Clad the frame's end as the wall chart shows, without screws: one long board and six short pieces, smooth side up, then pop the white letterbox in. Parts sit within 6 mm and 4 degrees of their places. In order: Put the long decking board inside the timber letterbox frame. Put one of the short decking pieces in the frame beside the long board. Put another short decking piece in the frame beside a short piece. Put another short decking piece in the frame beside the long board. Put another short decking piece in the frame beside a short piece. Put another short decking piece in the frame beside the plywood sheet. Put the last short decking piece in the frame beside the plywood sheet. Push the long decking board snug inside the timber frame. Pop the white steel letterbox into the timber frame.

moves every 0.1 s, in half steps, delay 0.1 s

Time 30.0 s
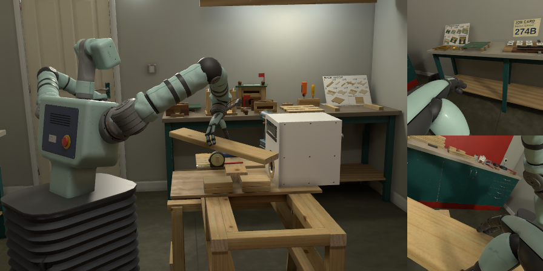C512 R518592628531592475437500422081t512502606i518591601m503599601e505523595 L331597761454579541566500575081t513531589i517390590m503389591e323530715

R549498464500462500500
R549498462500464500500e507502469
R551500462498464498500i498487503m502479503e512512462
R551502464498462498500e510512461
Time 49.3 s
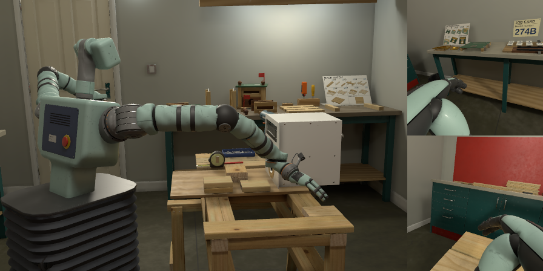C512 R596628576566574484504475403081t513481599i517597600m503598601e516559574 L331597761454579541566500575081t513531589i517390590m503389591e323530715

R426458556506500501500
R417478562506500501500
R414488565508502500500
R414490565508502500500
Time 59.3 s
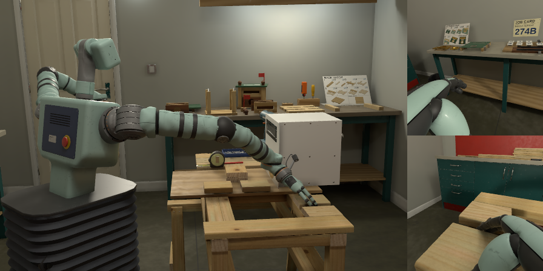C512 R596644604566575504504501400081t513493604i518593602m503593604e515573589 L331597761454579541566500575081t513531589i517390590m503389591e323530715

Rt500499500i500501499m500502499
Ri500502498m500502498
Rt500499500i500502498m500503498
Rt500493496i500506496m500504497
Rt500491495i500505497m500502498
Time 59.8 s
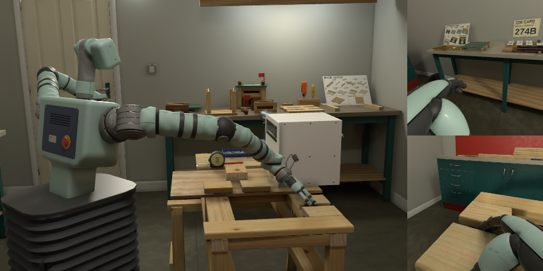C512 R596644604566575504504502400081t512490603i518595600m503595602e515573589 L331597761454579541566500575081t513531589i517390590m503389591e323530715

Rt500494496i500502499m500499500
R498496498t500498499i500499502m500498502
Rt500501501i500497503
Ri500496503m500499501
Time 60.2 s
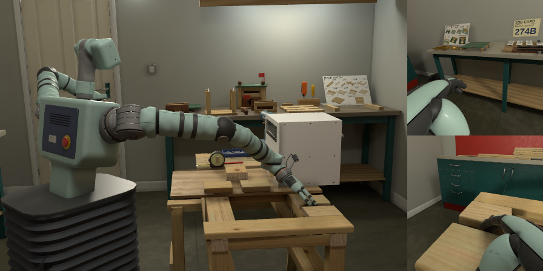C512 R596644604566575504504502400081t512483599i518599598m503596601e515573589 L331597761454579541566500575081t513531589i517390590m503389591e323530715

Ri500496502
hold
R498496498496500499500
R498494498492500500500
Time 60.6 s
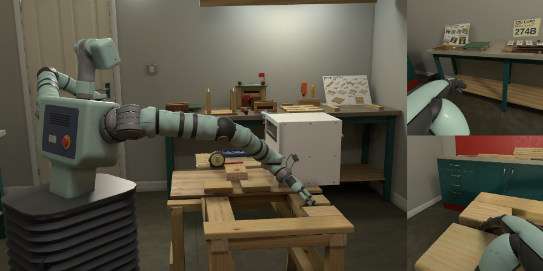C512 R596644604566575504504502400081t512484600i518595601m503596602e515573589 L331597761454579541566500575081t513531589i517390590m503389591e323530715

R498492500486500499500
R498490500482500498500
R498488500482500498500
R500490498482500498500
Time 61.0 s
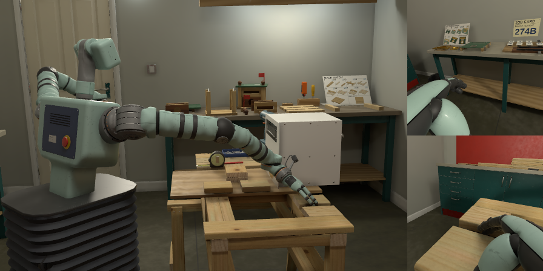C512 R596643603566575496504492400081t512484600i518595601m503596602e514575593 L331597761454579541566500575081t513531589i517390590m503389591e323530715

R500492498482500500500
R498490498482500500500
R498492489486500499500
R497496475
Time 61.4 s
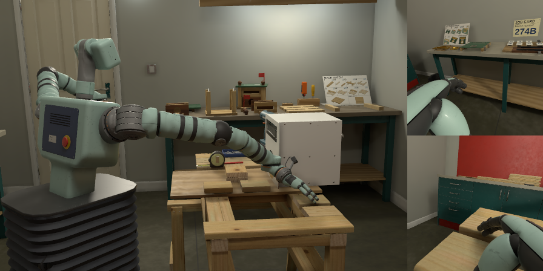C512 R597641603566574486504478403081t512484600i518595601m503596602e512578598 L331597761454579541567500575081t513531589i517390590m503389591e323530715

R499498469
R499496467
R498496473
hold
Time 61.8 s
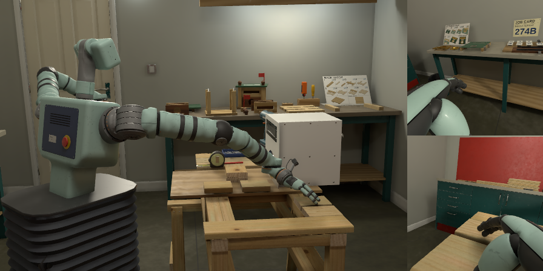C512 R597641598567573484504475403081t513483600i518595601m503596602e514576594 L331597761454579541566500575081t513531589i517390590m503389591e323530715

hold
hold
R499480506t500498498i500503498m500503498
R497460512498498498500
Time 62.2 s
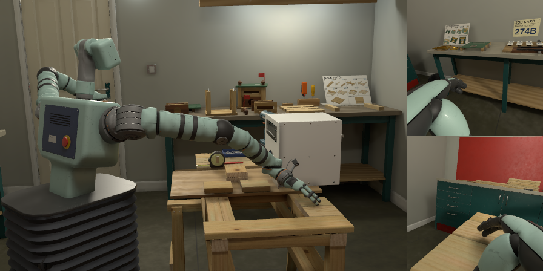C512 R597641596567573484504475403081t513483600i518595601m503596602e514576593 L331597761454579541566500575081t513531589i517390590m503389591e323530715

R493438513i500502499
R483424511500500500500
R458428513502498502500
R429440515502496502500
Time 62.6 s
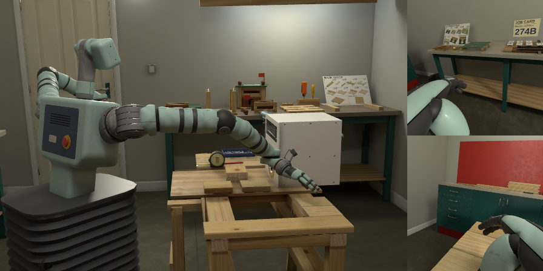C512 R595629599568572484505475403081t513482598i518597599m503598600e516564591 L331597761454579541566500575081t513531589i517390590m503389591e323530715

R409460515504496501500
R399482515504494501500
R397492514503492503500
R397494512503494503500
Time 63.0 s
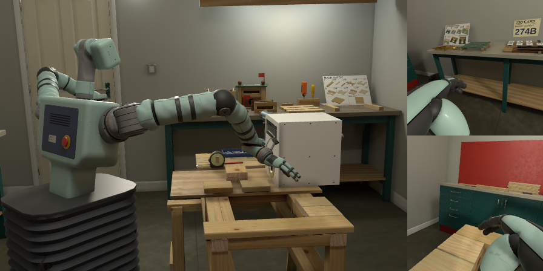C512 R577621603568573489510477403081t513482598i518597599m503599600e515548583 L331597761454579541566500575081t513531589i517390590m503389591e323530715

R395494512503494503500
R395494514503494505500
R395494514503492505500
R397494514503492503500
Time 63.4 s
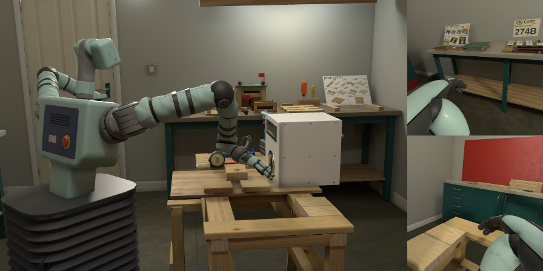C512 R554620606567574496516480403081t513482598i518597599m503599600e514541581 L331597761454579541566500575081t513531589i517390590m503389591e323530715

R397494514503492503500
R396494516503494503500
R397494523503494503500
R399494529503492503500
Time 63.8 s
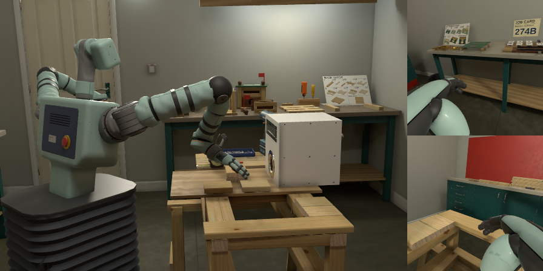C512 R531619610566575503522483404081t513481598i518597599m503599600e513538586 L331597761454579541566500575081t513531589i517390590m503389591e323530715

R405494541503490503500
R409492550503490503500e477504587
R415492559503492503500e470496592
R423492569503492505500e465500586
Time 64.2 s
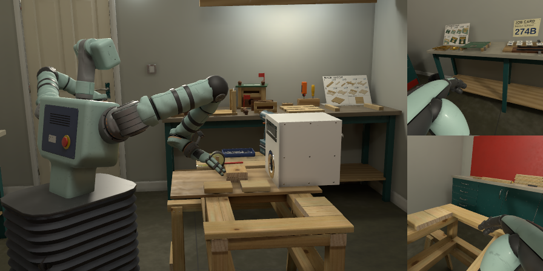C512 R510617619565575510530486405081t513481598i518597599m503599600e509538602 L331597761454579541566500575081t513531589i517390590m503389591e323530715

R432492577505490505500
R440490585505490503500
R451490592503492503500
R457490595503492503500
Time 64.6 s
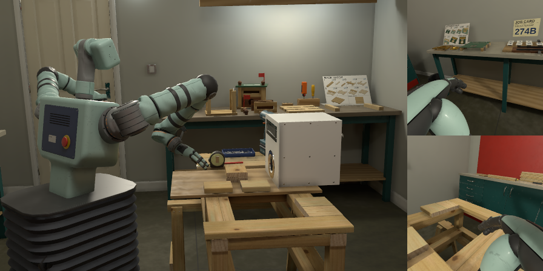C512 R495616636563576516536490407081t513481598i518597599m503599600e501539619 L331598761454579541567500575081t513531589i517390590m503389591e323530715

R463490596505490503500
R467490597505490503500
R467490597505490503500
R466488599506490501500
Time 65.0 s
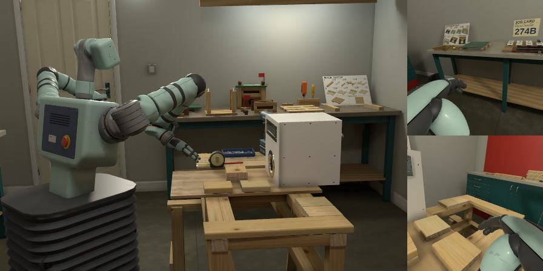C512 R487614658561577521541492409081t513481598i518597599m503599600e490538632 L331598761454579541567500575081t513531589i517390590m503389591e323530715

R467488597506490501500e445512545
R467490597505490503500e448518540
R466490599505490503500
R467488597506490501500
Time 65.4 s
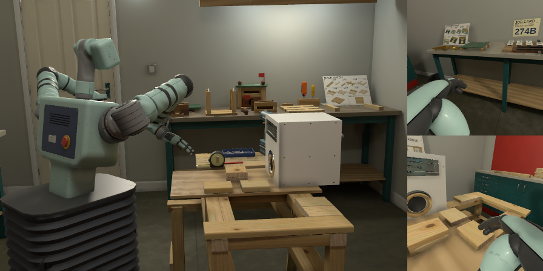C512 R480612680558577527547495412081t513481598i518597599m503598600e478540641 L331598761454579541567500575081t513531589i517390590m503389591e323530715

R468488591506490501500
R470490581505490503500
R477492560505492503500
R485494540
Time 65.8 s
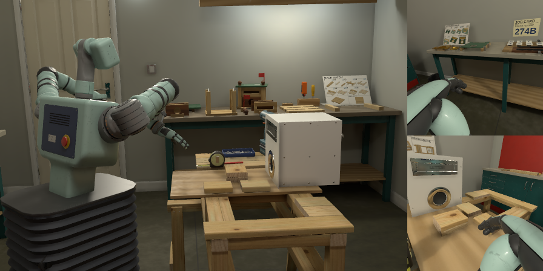C512 R473610700556577532552498415081t513481598i518597599m503598600e464544649 L331598761454579541567500575081t513531589i517390590m503389591e323530715

R494496519504496501500
R497498505
hold
hold
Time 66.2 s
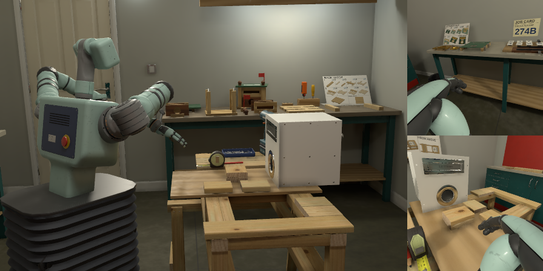C512 R471610706554577535554500416081t513481598i518597599m503598600e459546651 L331598761454579541567500575081t513531589i517390590m503389591e323530715

hold
R501496496
Re506512501
Re512520501
Re514526501
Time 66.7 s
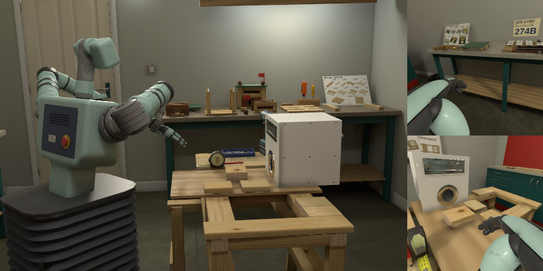C512 R471610706554576535554500416081t513481598i518597599m503598600e460546651 L331598761454579541566500575081t513531589i517390590m503389591e323530715

Re512526501
hold
hold
hold
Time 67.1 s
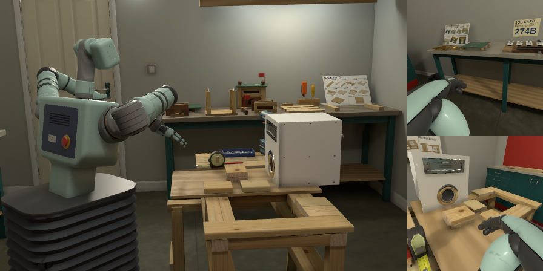C512 R471610706554577535554500416081t513481598i518597599m503598600e463550650 L331597761454579541566500575081t513531589i517390590m503389591e323530715

B498501496
B494503483
B488507465
B482510450
